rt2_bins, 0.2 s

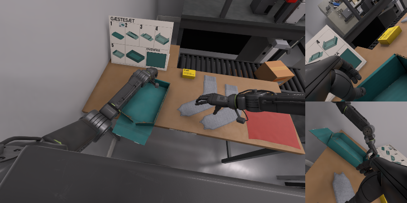R 452 -211 917, 7 19 -98, 34 92 21, 81, tips 12 -11 103, 18 89 104, 3 90 105, -11 91 102, -23 88 86. L 655 74 868, 28 -8 -96, -93 24 -29, 17, tips 13 -23 105, 18 -52 106, 5 -52 105, -10 -51 102, -23 -53 92. Base. Head 8 59. Camera 122 8 1473, 51 8 -86, 14 -99 0

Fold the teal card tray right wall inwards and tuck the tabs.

0 128 128 128 128 128 128 0 128 128 128 128 128 128 128 128 128 128 128 128 128 128 128 123 129 124 128 128 128 144 127 129 128 128 125 127 128 124 128 128 123 128 128 123 128 128 128 128 128 128
